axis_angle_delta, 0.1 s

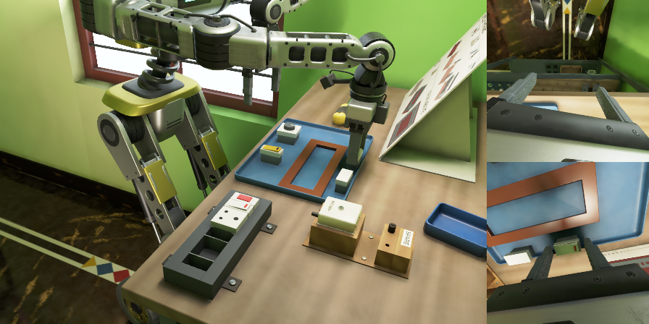R 590 -39 39, 0 -1 -100, -21 98 0, 58. L 280 59 56, 0 0 -100, 0 100 0, 110. Camera 870 -801 470, -51 69 -51, 79 61 2

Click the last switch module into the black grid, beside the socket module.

right position: 0.0 0.0 0.0; rotation: 0.94 -0.34 0.00 0.5; gripper: 1.8
left position: 0.0 0.0 0.0
